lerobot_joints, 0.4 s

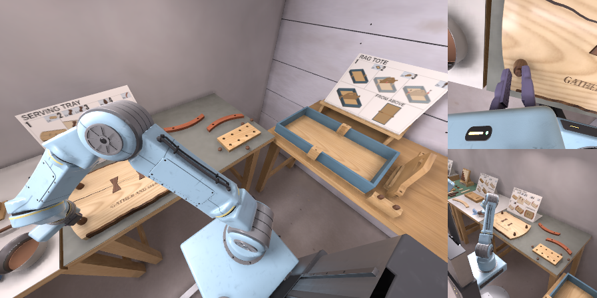R joints -32 42 32 96 -64 46 -127, 446 460 65, 31 15 -94, 46 -89 1, 19. Torso joints 480. Base. Camera 4 139 616, 54 -39 -75, -58 -81 0
{"j1.pos": -31.9, "j2.pos": 41.5, "j3.pos": 32.1, "j4.pos": 95.7, "j5.pos": -63.6, "j6.pos": 46.2, "j7.pos": -127.0, "grip.pos": 26, "t1.pos": 480.1, "forward.pos": 0.0, "left.pos": 0.0, "turn_left.pos": 0.0}

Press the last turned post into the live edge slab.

{"j1.pos": -30.0, "j2.pos": 39.0, "j3.pos": 33.2, "j4.pos": 95.7, "j5.pos": -61.6, "j6.pos": 48.6, "j7.pos": -129.4, "grip.pos": 33, "t1.pos": 480.2, "forward.pos": 0.0, "left.pos": 0.2, "turn_left.pos": 0.0}
